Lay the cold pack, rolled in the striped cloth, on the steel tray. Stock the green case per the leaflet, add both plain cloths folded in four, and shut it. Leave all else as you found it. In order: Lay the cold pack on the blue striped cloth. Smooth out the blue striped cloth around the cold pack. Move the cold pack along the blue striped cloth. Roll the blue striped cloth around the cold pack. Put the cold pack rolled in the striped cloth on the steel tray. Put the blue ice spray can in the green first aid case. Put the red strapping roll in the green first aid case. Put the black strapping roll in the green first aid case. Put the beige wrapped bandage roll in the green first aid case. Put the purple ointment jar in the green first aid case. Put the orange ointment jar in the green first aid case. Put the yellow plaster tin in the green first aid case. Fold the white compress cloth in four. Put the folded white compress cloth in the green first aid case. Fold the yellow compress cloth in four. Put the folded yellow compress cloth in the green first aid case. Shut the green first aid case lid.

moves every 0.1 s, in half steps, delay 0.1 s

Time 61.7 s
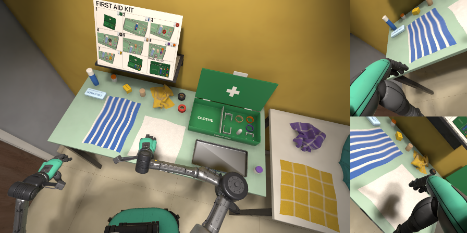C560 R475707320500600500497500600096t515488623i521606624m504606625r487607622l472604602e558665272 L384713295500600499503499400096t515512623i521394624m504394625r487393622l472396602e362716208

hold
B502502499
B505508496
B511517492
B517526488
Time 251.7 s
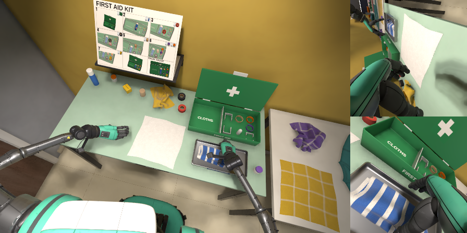C560 R576734326500600500524500597096t515488623i521602625m504607625r487607621l472605602e593671221 L432722353516571569407488534083t515503625i521404626m504404625r487404622l472404607e348650276

R525468492500514500500
R534456489500520500500
R540450487500522500500
R541450489500522500500
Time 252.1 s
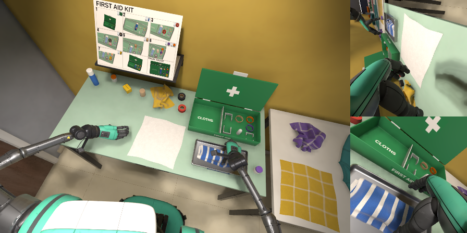C560 R583726324500600500537500593096t515488623i521602625m504607625r487607621l472605602e593667218 L432722353516571569407488534083t515503625i521404626m504404625r487404622l472404607e348650276

R542452488500524500500
R541450489500524500500
R542450486498522501500
R540450487498522501500
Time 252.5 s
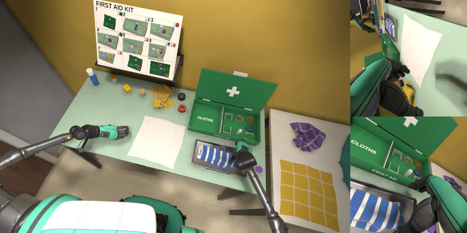C560 R592715322500600500552500585096t515488623i521602625m504607625r487607621l472605602e594663216 L432722353516571569407488534083t515503625i521404626m504404625r487404622l472404607e348650276

R542450488500522500500
R541452489500522500500
R529464491500516500500
R517478494500510500500
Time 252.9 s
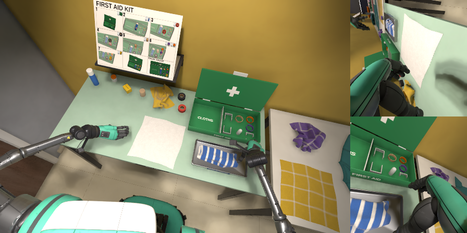C560 R600706319500600500564500577096t515488623i521602625m504607625r487607621l472605602e594661215 L432722353516571569407488534083t515503625i521404626m504404625r487404622l472404607e348650276

R510490497500506500500
hold
hold
hold
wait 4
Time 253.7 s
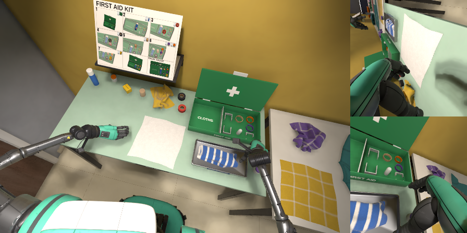C560 R601705319500600500566500575096t515488623i521603625m504607625r487607621l472605602e594661215 L432722353516571569407488534083t515503625i521404626m504404625r487404622l472404607e348650276

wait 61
Li500499500
Lt500502500i501496500m501498500r500509499l500501500
Lt500506499i502493499m501494500r500535490l502522504
Lt500508499i502493499m502491500r502552467l506549490
Lt500507499i502494499m502491500r503543451l507554463
